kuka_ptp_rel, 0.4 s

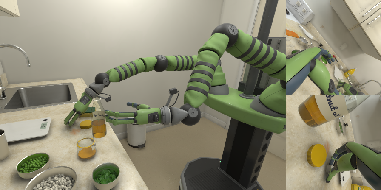R joints 10 80 34 31 -54 27 -53, 989 -237 19, 48 -37 -80, 62 79 0, 32, tips 15 13 147, 24 60 144, 6 60 144. L joints -40 72 -54 96 -11 -64 121, 829 23 162, 50 -86 -8, -87 -50 -4, 102, tips 16 18 143, 23 -99 144, 6 -100 144. Torso joints 536. Camera 1000 531 408, -44 -83 -34, -89 46 2

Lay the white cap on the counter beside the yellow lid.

R: PTP_REL {A1 0.02, A2 -0.39, A3 -0.27, A4 0.57, A5 -0.09, A6 -0.12, A7 0.47}
R: GRIP(36.5)
R: SET_thumb({thumb_x -1.3, thumb_y -12.3, thumb_z -1.1})
R: SET_index({index_x 1.3, index_y 10.5, index_z 3.0})
R: SET_middle({middle_x 0.0, middle_y 6.2, middle_z 1.6})
L: GRIP(102.9)
